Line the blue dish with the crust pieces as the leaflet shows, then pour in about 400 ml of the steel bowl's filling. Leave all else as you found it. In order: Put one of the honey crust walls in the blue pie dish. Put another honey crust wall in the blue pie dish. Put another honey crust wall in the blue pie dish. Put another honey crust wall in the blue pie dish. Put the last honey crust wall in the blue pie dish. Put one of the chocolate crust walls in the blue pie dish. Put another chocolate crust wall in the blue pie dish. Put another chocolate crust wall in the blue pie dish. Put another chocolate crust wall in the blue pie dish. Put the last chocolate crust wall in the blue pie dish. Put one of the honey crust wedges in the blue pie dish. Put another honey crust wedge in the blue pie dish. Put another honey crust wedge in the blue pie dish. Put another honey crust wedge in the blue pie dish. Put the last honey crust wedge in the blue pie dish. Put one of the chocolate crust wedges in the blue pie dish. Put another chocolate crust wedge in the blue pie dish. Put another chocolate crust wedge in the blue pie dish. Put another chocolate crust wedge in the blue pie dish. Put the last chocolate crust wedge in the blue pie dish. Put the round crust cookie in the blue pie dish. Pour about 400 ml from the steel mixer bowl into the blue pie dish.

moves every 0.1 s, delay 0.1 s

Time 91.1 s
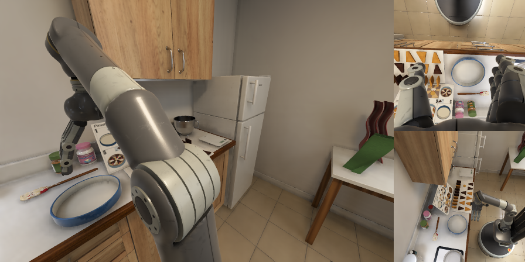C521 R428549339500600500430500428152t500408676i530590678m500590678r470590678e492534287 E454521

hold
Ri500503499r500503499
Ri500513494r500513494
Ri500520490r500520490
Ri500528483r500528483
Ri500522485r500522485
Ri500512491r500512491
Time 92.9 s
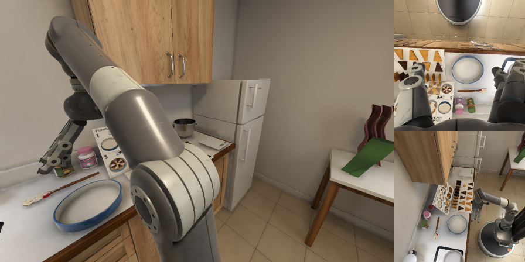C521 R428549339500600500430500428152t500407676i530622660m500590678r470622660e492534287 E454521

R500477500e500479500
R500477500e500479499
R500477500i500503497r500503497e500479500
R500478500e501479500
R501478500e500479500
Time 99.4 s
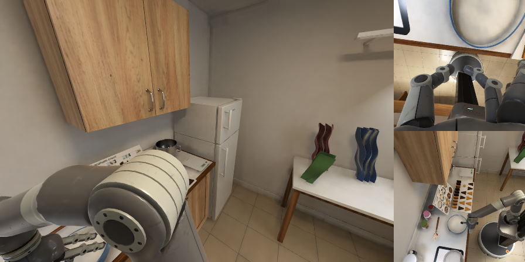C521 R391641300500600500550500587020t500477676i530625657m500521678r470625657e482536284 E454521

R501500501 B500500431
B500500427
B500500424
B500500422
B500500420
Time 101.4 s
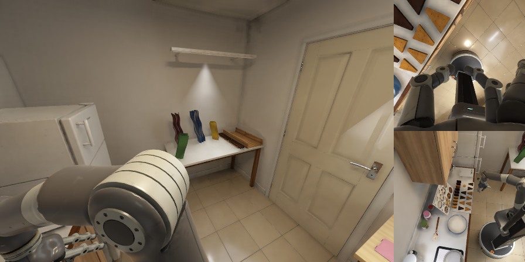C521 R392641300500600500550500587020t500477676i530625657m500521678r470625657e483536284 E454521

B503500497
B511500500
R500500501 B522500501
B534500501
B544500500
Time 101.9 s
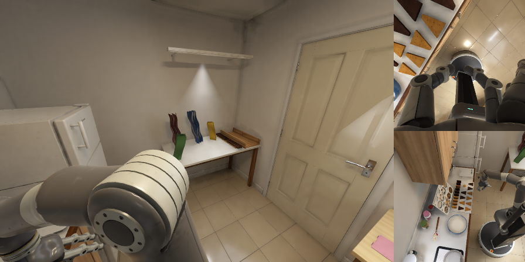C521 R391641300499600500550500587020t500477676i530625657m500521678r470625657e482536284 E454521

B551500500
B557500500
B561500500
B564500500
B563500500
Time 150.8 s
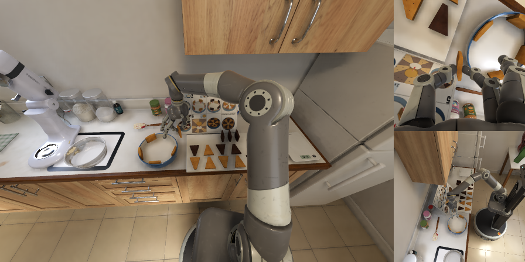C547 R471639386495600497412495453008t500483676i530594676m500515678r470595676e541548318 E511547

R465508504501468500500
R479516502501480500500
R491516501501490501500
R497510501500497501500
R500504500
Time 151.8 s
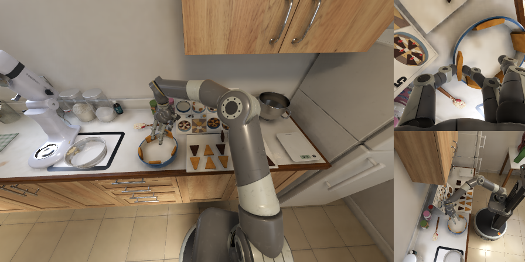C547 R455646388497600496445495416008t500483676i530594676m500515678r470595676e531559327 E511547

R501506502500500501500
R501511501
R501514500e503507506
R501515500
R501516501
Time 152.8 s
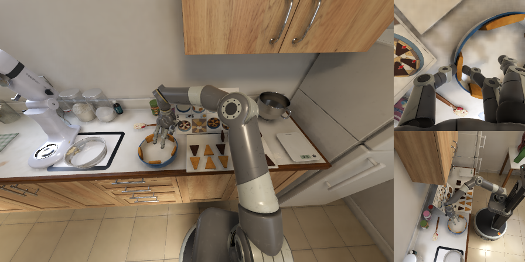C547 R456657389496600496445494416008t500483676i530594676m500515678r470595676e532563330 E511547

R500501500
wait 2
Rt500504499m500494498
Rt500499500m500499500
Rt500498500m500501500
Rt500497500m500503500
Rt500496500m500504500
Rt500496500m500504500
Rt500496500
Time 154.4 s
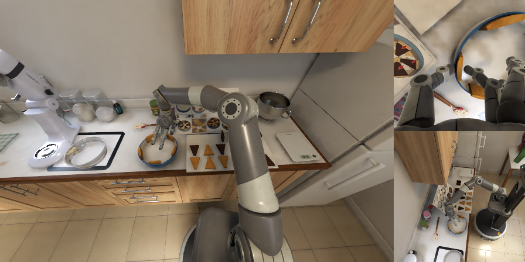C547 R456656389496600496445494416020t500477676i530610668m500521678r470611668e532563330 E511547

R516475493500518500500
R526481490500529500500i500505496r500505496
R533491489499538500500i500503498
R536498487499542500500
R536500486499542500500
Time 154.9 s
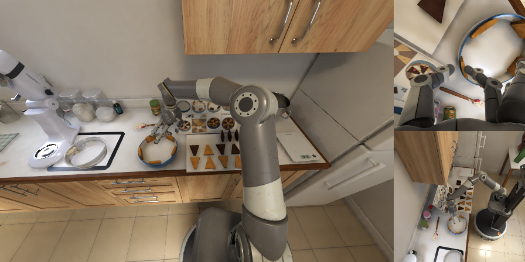C547 R466646386494600498416494446020t500477676i530624657m500521678r470624657e539551321 E511547

R536500486499542500500e516477475
R536500487500543500500e513479474
R535500489499543500500
R534499490499542500500
R534499492499542499500
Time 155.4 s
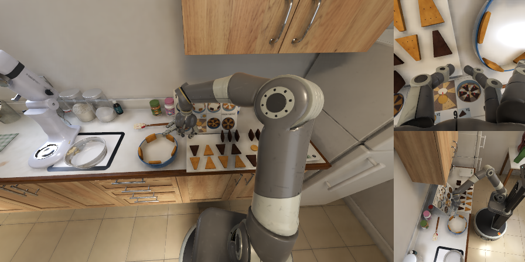C547 R486647378494600502404494527020t500477676i530625657m500521678r470624657e547539306 E511547

R533500495499543499500
R532500497500543500500
R531500499500542500500
R531500501500542500500
R530500504499542500500
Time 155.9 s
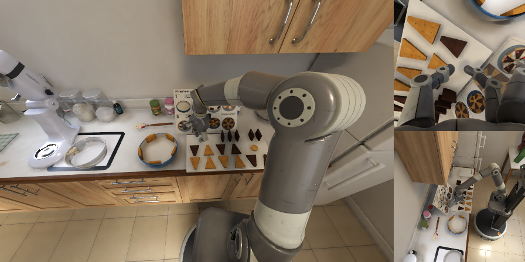C547 R505646376498600505455494589020t500477676i530625657m500521678r470624657e547532295 E511547

R529500507499542500500
R528500509500542500500
R527500510500542500500
R527500513500543500500
R527500515500543499500
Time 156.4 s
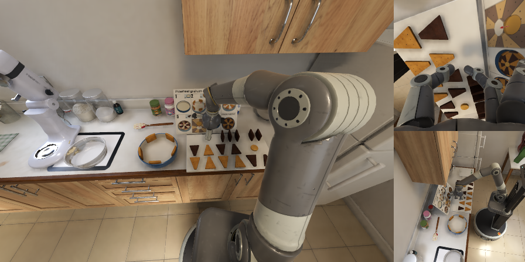C547 R521647380501600505536495593020t500477676i530625657m500521678r470624657e547532293 E511547

R526500514500542499500
R525500514500541500500
R526500514500541500500e504506511
R523501513500536500500
R518501510500527500500
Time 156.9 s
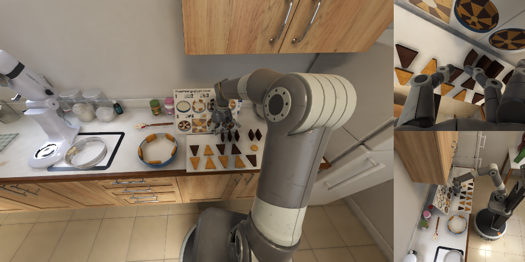C547 R536646388504600502593495536020t500477676i530625657m500521678r470624657e547534299 E511547

R511501506501517499500
R506502503501509499500
R502502501500504500500
R501501500500501500500
R500500500
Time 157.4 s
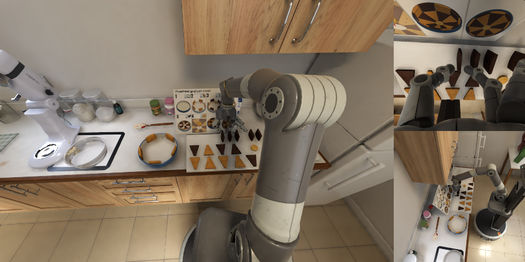C547 R541647391505600500600495506020t500477676i530625657m500521678r470624657e547536302 E511547

hold
hold
R500504500
R500509500
R501513500
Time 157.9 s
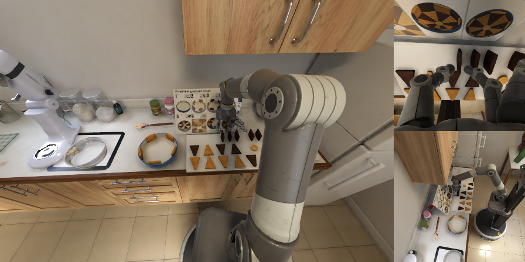C547 R541648391505600500600495506020t500477676i530625657m500521678r470624657e547536302 E511547

R501514500
R500512500
R500509500
R500505499
R500502499
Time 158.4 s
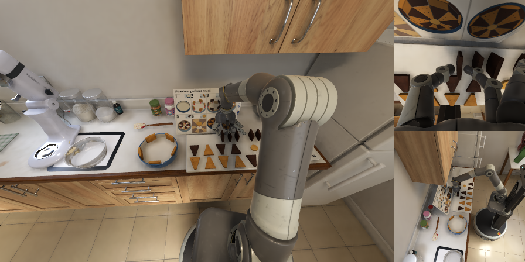C547 R542655391505600500600495506020t500477676i530625657m500521678r470624657e547538305 E511547

R500501500
hold
hold
hold
Rt500504500m500495500
Rt500505500
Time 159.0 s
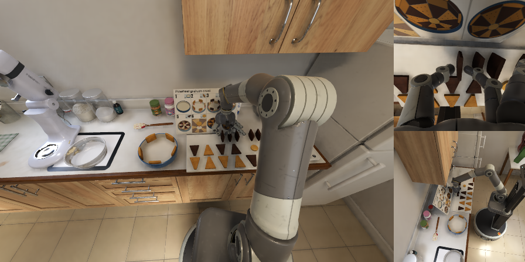C547 R542656391505600500600495506020t500477676i530625657m500521678r470624657e547538305 E511547

Rm500494500
Rt500505500m500495500
Rt500502500m500496499
Rt500504498i500497502m500492496r500496503
Rt500506497i500493506m500488494r500493506
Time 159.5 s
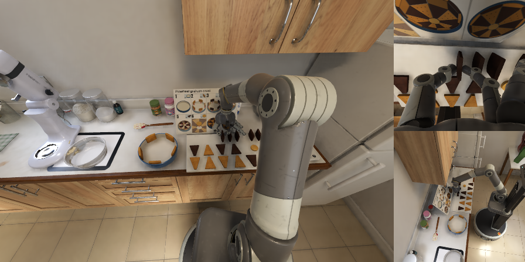C547 R542656391505600500600495506010t500482676i530625657m500516679r470624657e547538305 E511547

Rt500507497i500493506m500489495r500492506
R500498500t500508497i500492506m500489496r500492506
R500489500i500492506r500492506
R499477499i500492506r500492505
R495465497500497500500i500492505r500492505
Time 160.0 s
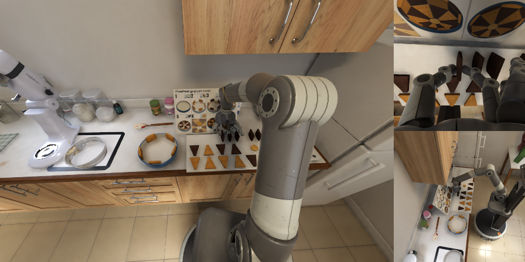C547 R542654391505600500600495506008t500482675i530614666m500514678r470614665e547538304 E511547

R488461493500491500500i500492505r500492505
R473473485500479500500i500494504r500492505
R458490477500468500500i500493504r500492505
R451499474499464499500i500495503r500492504
R451500473499463499500i500498501
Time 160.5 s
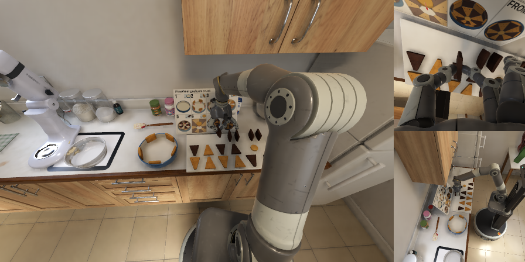C547 R530639385504600503593495536008t500483675i530604673m500514678r470602673e545532294 E511547

R452500473499463500500i500498501
R452500473499463501500r500497501
R451500473500463501500
R452500474500464500500
R452500473499464500500
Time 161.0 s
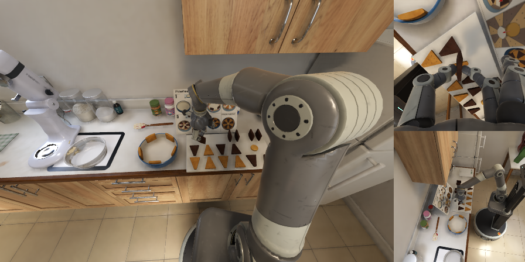C547 R502639370503600505545494589008t500483675i530600675m500514678r470595676e540528286 E511547

R451500474499464501500
R452500473500463501500
R452500473500463500500e495502504
R453499474500465500500
R457501477499467501500
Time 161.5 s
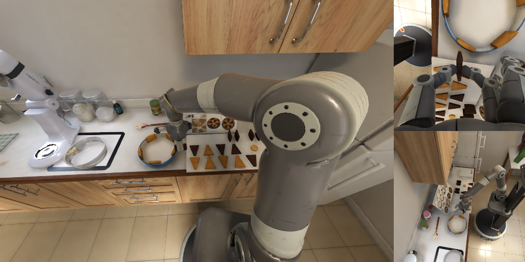C547 R475639355499600506475494597008t500483675i530600675m500514678r470594676e536528285 E511547

R466504481499474501500
R477507488500483501500
R489507494500492501500
R497506498500498500500
hold
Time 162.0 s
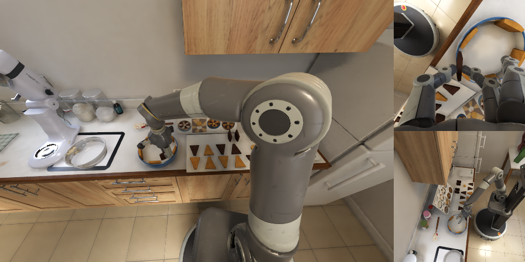C547 R459642346497600504437495578008t500483675i530600675m500514678r470594676e533531289 E511547

hold
R500500500500500501500
hold
hold
R500502500500500499500
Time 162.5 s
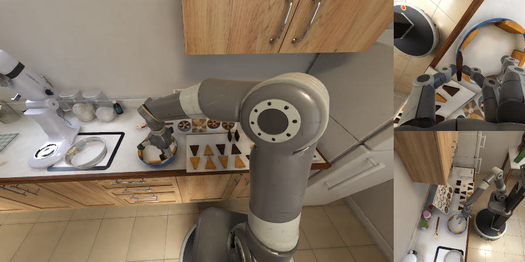C547 R458643346496600504437494578008t500483675i530600675m500514678r470594676e532531290 E511547

R499504499500501499500
R499506500
R500507500
R500506501
R499505502
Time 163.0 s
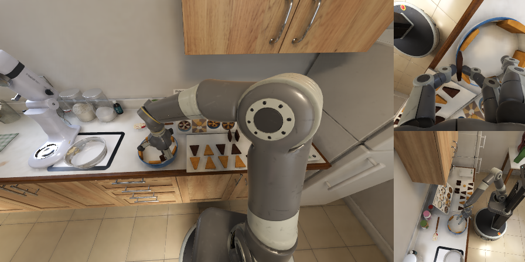C547 R458645345497600504438495578008t500483675i530600675m500514678r470594676e532532291 E511547

R498504503
R498504503
R498507502
R499511500
R500515499
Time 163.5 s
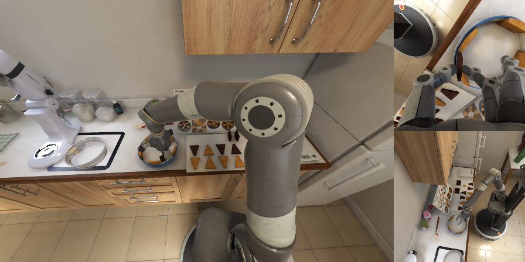C547 R457649347497600504438495578008t500483675i530600675m500514678r470594676e531533294 E511547

R501517499
R501514499
R501510499
R501506499
R501504500
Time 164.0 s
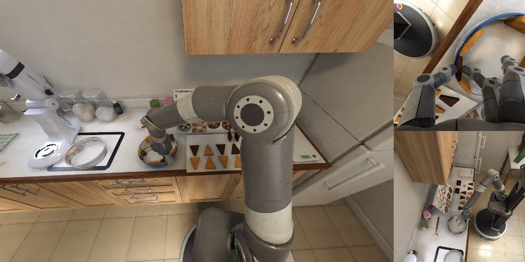C547 R457656346498600504438495578008t500483675i530600675m500514678r470594676e529535297 E511547

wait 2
Rt500505498i500499500m500492497
Rt500502499m500497499
Rt500499500i500501500m500501500
Rt500498500i500501500m500502500
Rt500496500m500503500
Rt500496500m500503500
Rm500503500
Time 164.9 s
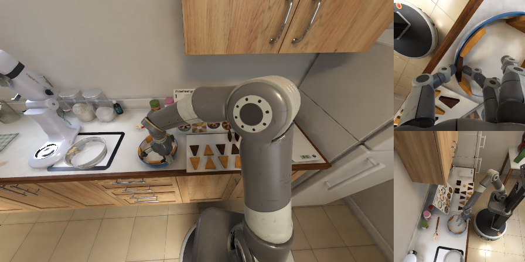C547 R458657346497600504438495578013t500481675i530600675m500517678r470594676e529535298 E511547

Ri500512492m500503500r500514493
R500498500i500514491r500517491
R500490500i500515490r500517490
R502480501500501500500t500499500i500515489r500516489
R513475505500508500500i500511491r500514490
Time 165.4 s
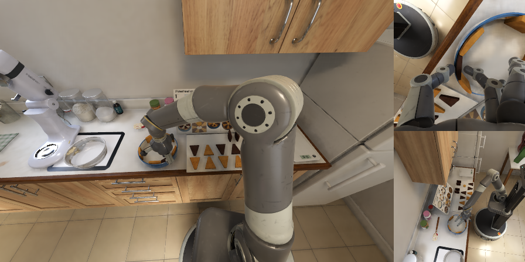C547 R458654346497600504438495578019t500478675i530614665m500520678r470611667e530535297 E511547

R526476512500517500500i500507494r500510492
R540486519500526500500
R549496523499532500500i500505496r500502498
R553500525499534500500
R553500525500535500500i500503497r500501499
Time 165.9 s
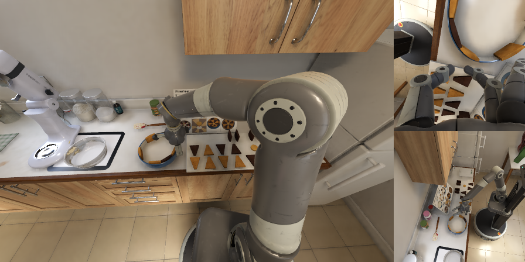C547 R477646356499600505478495597020t500477675i530623659m500521678r470624658e535530288 E511547

R553500525500535499500
R553500525500534499500
R553500525500534500500
R554500525500534500500
R553500525500534499500
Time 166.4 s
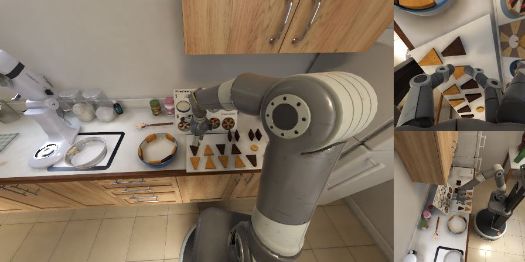C547 R507646370502600504544496590020t500477675i530624657m500521678r470624657e541529288 E511547

R552500525500535499500
R553500525501535499500
R553500525501534499500e513507514
R552500525501533500500e513508517
R549500523500531500500e510509517
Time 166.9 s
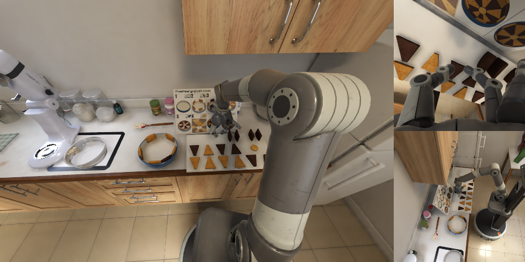C547 R537646384504600502591495542020t500477675i530624657m500521678r470624657e546532295 E511547

R539501518500525499500
R528502513501518499500
R516501508501510499500
R507502503501504500500
R501502501500501500500
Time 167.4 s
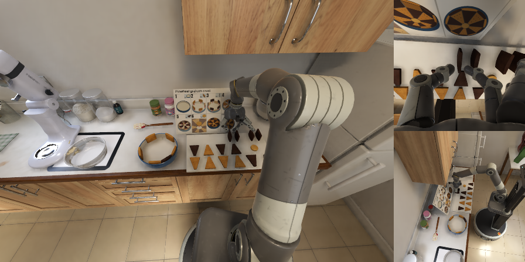C547 R553647392505600500600495506020t500477675i530624657m500521678r470624657e550536302 E511547

R500500500
hold
hold
R500504500
R500509500
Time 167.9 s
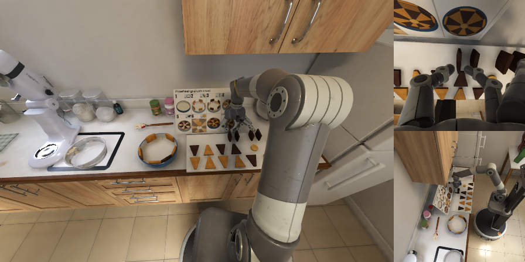C547 R554647392505600500600495506020t500477675i530624657m500521678r470624657e550536302 E511547

R500513500
R500515500
R500513500501501500500
R500509500
R500504499500500500500
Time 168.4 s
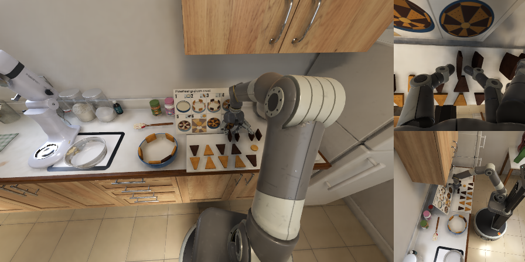C547 R554654392505600500600495505020t500477675i530624657m500521678r470624657e551538304 E511547

R500502500
R500501500
hold
hold
hold
Rt500503500m500496500
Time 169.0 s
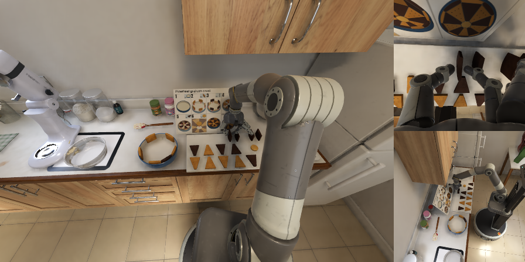C547 R554655392505600500600495505020t500477675i530624657m500521678r470624657e551538305 E511547

Rt500504500m500495500
Rm500495500
Rt500504500m500495500
Rt500504500
Rt500501501m500499500
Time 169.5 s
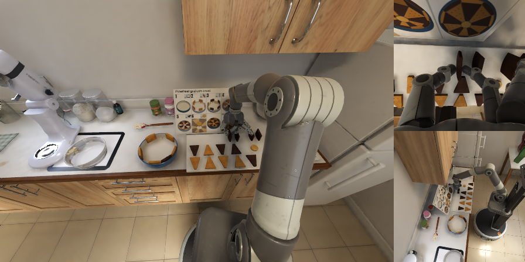C547 R554655392505600500600495505011t500481676i530624657m500515678r470624657e551538305 E511547

Rt500501499i500499501m500495498r500499501
Rt500504498i500494505m500491496r500495505
R500498500t500506497i500493506m500487495r500493506
R500489500i500492506m500489495r500493506
R499476500t500507498i500492506m500489496r500492506
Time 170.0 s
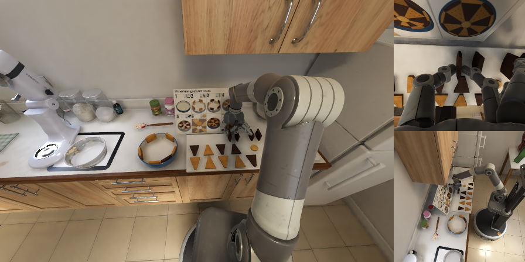C547 R554654391505600500600495505008t500482675i530619662m500513678r470619662e551538305 E511547

R492465499i500492506r500492506
R482461498500501500500i500492505r500492506
R465474496500503500500i500492505r500492505
R449491494500503500500i500492505r500492505
R442500493499503500500i500492505
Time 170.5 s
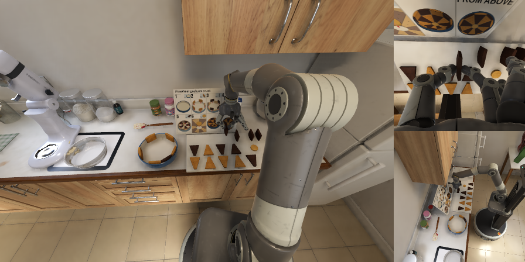C547 R538639390505600501600495502008t500482676i530606671m500514678r470606671e545534298 E511547

R442501493499504500500i500492505r500494503
R443500493500504500500
R442500493500504500500i500496502r500496502
R442500492500504500500i500499500r500495502
R442500492500503500500e484505506
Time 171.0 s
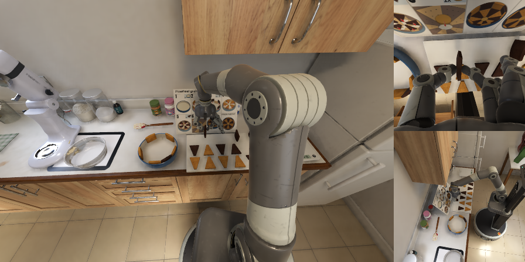C547 R509639386505600500600495495008t500482676i530598676m500514678r470600674e537535299 E511547

R443500493500503501500i500499500r500496502
R443501493500504501500i500497501r500497501
R442500493500504500500
R442500493500503500500
R443500493500503501500
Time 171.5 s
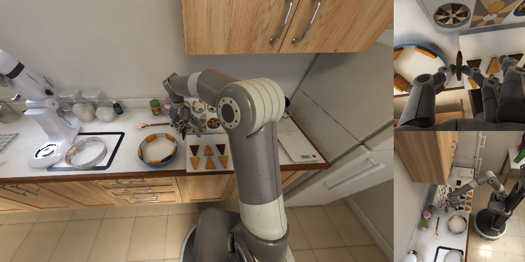C547 R477639382506600499599494487008t500482676i530595676m500514678r470594676e525539303 E511547

R443500493500504501500
R443500493501504501500
R442500492501504501500
R443500492500504500500
R443500493500503500500
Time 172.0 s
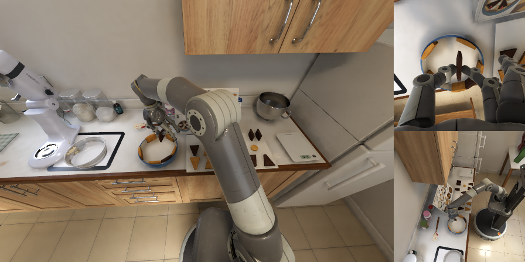C547 R444639378505600499598495480008t500482676i530595676m500514678r470594676e509548308 E511547

R443500494500503501500
R447500493501503501500
R459504494501503501500
R471507496
R485507499500501501500
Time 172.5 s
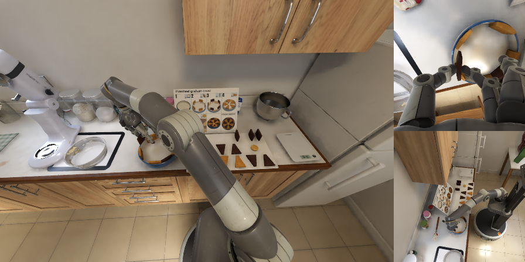C547 R417640374505600499596494474008t500482676i530595676m500514678r470594676e489565311 E511547

R495505501
R499502500
hold
hold
hold
R502502501
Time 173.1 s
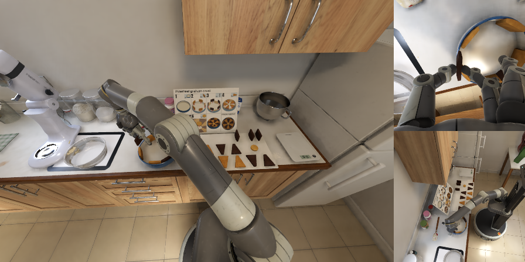C547 R414642374505600499596495473008t500482676i530595676m500514678r470594676e486569311 E511547

R503505502499501501500
R502506502
R501507500e502502504
R501506499e503500503
R503505500e503497501
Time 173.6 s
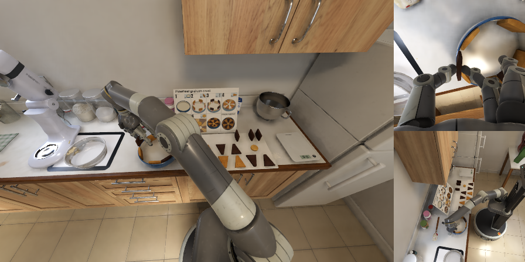C547 R415645375504600498596496473008t500482676i530595676m500514678r470594676e487569312 E511547

R504503499e503496500
R504504498e503496500
R502507499e502498501
R501511500
R500515501
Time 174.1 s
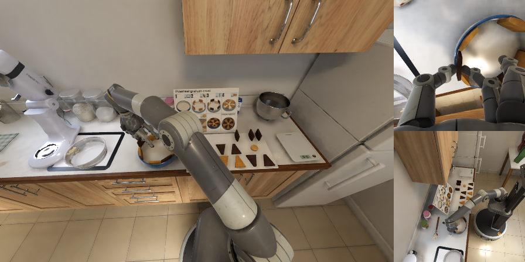C547 R416648374504600498596496473008t500482676i530595676m500514678r470594676e489568313 E511547

R500516500
R500514500
R500511500
R500507500
R500504500
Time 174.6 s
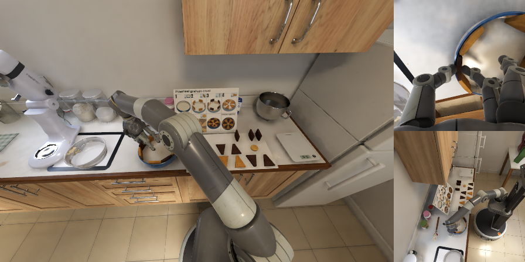C547 R416656374504600498596496473008t500482676i530595676m500514678r470594676e488570314 E511547

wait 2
Rt500503499m500495498
Rt500499500m500499500
Rt500498500m500501500
Rt500497500m500503500
Rt500496500m500504500
Rt500496500
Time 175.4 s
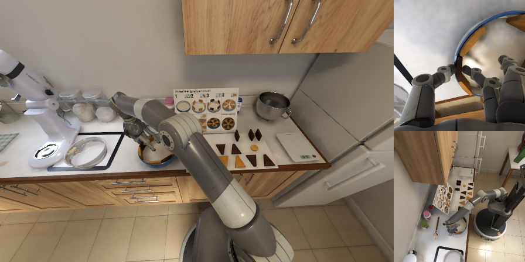C547 R416657374504600498596496473013t500480676i530595676m500516678r470594676e488570314 E511547

Rt500498500i500510495m500504500r500510495
Ri500517491r500517491
R500494500i500517490r500517491
R500485500i500516489r500516490
R507477501i500514490r500514490
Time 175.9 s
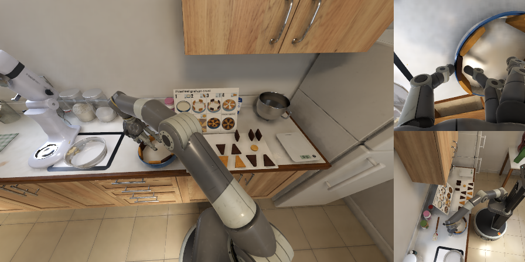C547 R416656374504600498596496473020t500477676i530611667m500521678r470611668e488570314 E511547

R518475502500499499500i500511492r500511491
R533480504500498499500i500506495r500507494
R547491506500497500500i500502498
R555498506500497500500i500502498r500502498
R557500506500496500500
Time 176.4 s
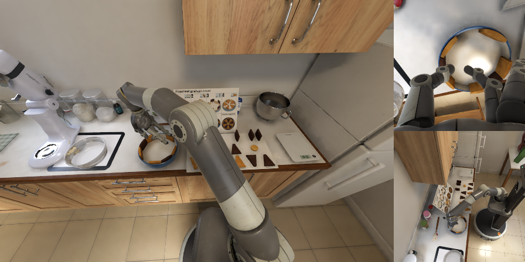C547 R436647377504600499597496477020t500477676i530622660m500521678r470624658e502555311 E511547

R556499506500496500500e535477496
R556499506500497499500
R556499507499497499500
R555499506499496499500
R556500507500496499500
